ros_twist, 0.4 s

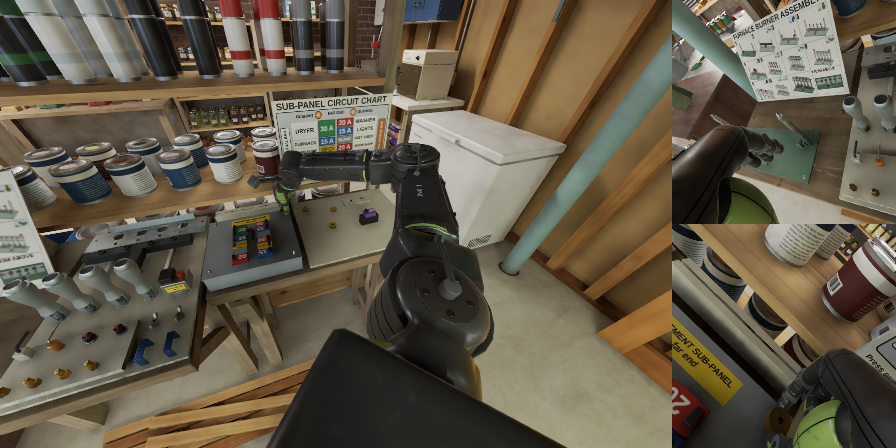R 515 -526 906, 1 2 -100, 85 -52 0, 9, tips 12 31 124, 16 64 125, 7 45 63, -10 43 56, -22 41 51. L 574 137 1145, 0 0 -100, -100 0 0, 96, tips 15 12 123, 21 -106 124, 4 -106 125, -13 -107 122, -28 -104 102. Base. Head -61 40. Camera 64 -76 1358, 37 -67 -64, -88 -48 0

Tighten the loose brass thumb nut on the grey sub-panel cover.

right_twist: {linear: {x: 0.000, y: 0.001, z: 0.000}, angular: {x: 0.00, y: 0.01, z: -0.47}}
right_gripper: {position: 0.000}
right_thumb: {thumb_x: 0.004, thumb_y: -0.001, thumb_z: 0.000}
right_index: {index_x: 0.000, index_y: 0.000, index_z: 0.000}
right_middle: {middle_x: 0.000, middle_y: 0.000, middle_z: -0.002}
right_ring: {ring_x: -0.002, ring_y: 0.000, ring_z: -0.002}
right_little: {little_x: 0.002, little_y: 0.002, little_z: 0.000}
left_twist: {linear: {x: 0.001, y: 0.000, z: 0.000}, angular: {x: 0.00, y: 0.00, z: 0.00}}
left_gripper: {position: 0.096}
left_thumb: {thumb_x: 0.000, thumb_y: 0.000, thumb_z: 0.000}
left_index: {index_x: 0.000, index_y: 0.000, index_z: 0.000}
left_middle: {middle_x: 0.000, middle_y: 0.000, middle_z: 0.000}
left_ring: {ring_x: 0.000, ring_y: 0.000, ring_z: 0.000}
left_little: {little_x: 0.000, little_y: 0.000, little_z: 0.000}
cmd_vel: {linear: {x: 0.000, y: 0.000}, angular: {z: 0.000}}
head: {pan: 0.00, tilt: 0.00}
